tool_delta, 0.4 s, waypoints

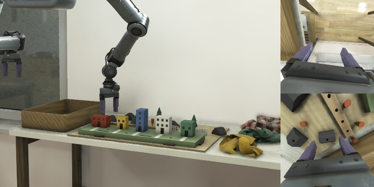R -160 445 2380, 0 100 -1, -75 0 -66, 75. L -717 277 2536, 0 100 0, -87 0 50, 94. Base. Camera 517, 0 15 99, 100 -1 0

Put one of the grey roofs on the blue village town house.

R498499508501499501500 L501499500500500500500 B500500500
